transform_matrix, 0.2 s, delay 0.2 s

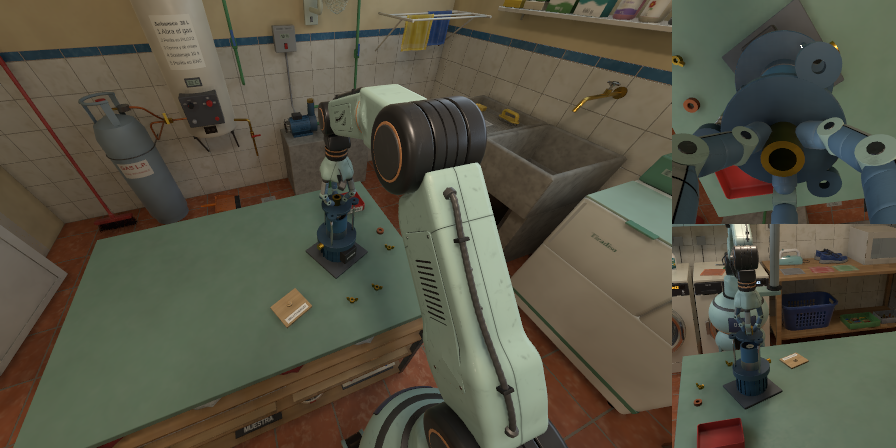R 598 -27 1083, 0 0 -100, 66 75 -1, 20, tips 0 -18 146, 16 9 146, -15 9 146. Base. Camera 45 182 1573, 66 -25 -71, -35 -94 0
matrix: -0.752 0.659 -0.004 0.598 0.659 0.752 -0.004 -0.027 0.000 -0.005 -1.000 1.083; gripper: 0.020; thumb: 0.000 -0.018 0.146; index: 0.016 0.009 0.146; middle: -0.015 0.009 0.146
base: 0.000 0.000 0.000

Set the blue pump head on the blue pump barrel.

matrix: -0.727 0.686 -0.004 0.597 0.686 0.727 -0.004 -0.026 0.000 -0.006 -1.000 1.058; gripper: 0.006; thumb: 0.000 0.002 0.136; index: -0.008 -0.007 0.129; middle: 0.007 -0.007 0.130
